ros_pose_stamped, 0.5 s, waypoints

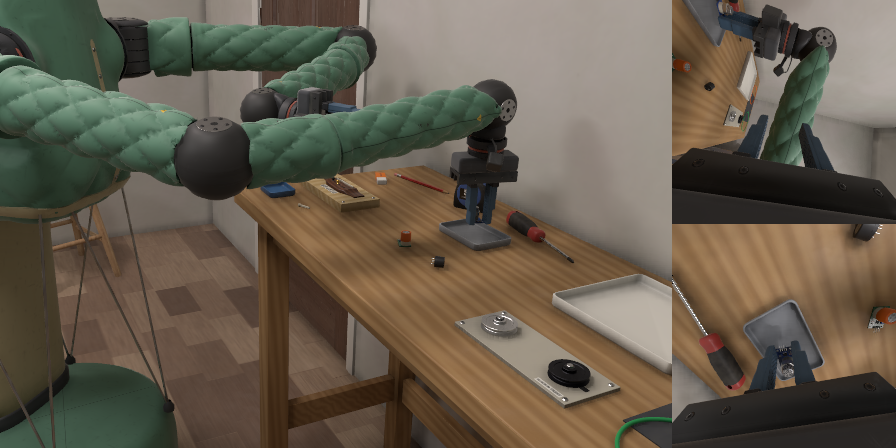R 951 51 844, -1 4 -100, -86 -51 -1, 21. L 746 -40 1007, 98 -22 -1, 2 2 100, 44. Camera 1085 -1210 1288, -29 89 -35, 95 32 3
right_pose: {position: {x: 0.9509, y: 0.0508, z: 0.8443}, orientation: {x: -0.869, y: 0.495, z: 0.012, w: 0.015}}
right_gripper: {position: 0.0209}
left_pose: {position: {x: 0.7458, y: -0.0403, z: 1.0069}, orientation: {x: 0.550, y: 0.452, z: 0.434, w: 0.552}}
left_gripper: {position: 0.0442}

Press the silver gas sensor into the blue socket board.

right_pose: {position: {x: 0.9506, y: 0.0511, z: 0.8386}, orientation: {x: -0.869, y: 0.495, z: 0.011, w: 0.017}}
right_gripper: {position: 0.0000}
left_pose: {position: {x: 0.7457, y: -0.0398, z: 1.0071}, orientation: {x: 0.553, y: 0.455, z: 0.430, w: 0.550}}
